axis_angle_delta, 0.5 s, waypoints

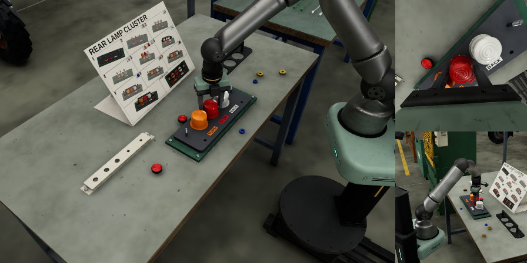R 576 -6 62, 0 0 -100, -94 -33 0, 61. Base. Camera 566 834 810, 5 -69 -73, -100 -7 1

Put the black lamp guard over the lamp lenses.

position: -0.4 -1.6 3.8; rotation: -0.02 0.00 -1.00 2.2
base: 0.0 0.0 0.0
